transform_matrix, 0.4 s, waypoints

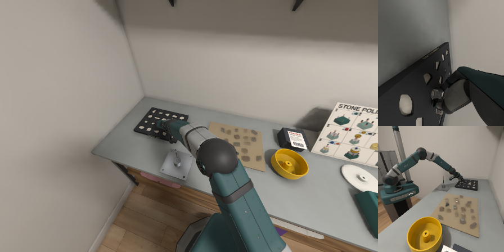R 337 710 795, 61 23 -76, -36 93 0, 5, tips 16 32 124, 16 60 125, 7 44 63. Base. Head 41 48. Camera 0 225 1430, 51 44 -74, 65 -76 0
matrix: -0.711 -0.357 0.606 0.337 -0.272 0.934 0.231 0.710 -0.649 -0.001 -0.761 0.795; gripper: 0.005; thumb: 0.016 0.032 0.124; index: 0.016 0.060 0.125; middle: 0.007 0.044 0.063
base: 0.000 0.000 0.000
head: 0.714 0.837

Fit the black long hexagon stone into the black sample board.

matrix: -0.711 -0.356 0.607 0.337 -0.271 0.935 0.230 0.710 -0.649 -0.001 -0.761 0.797; gripper: 0.011; thumb: 0.015 0.026 0.124; index: 0.015 0.065 0.126; middle: 0.007 0.043 0.063
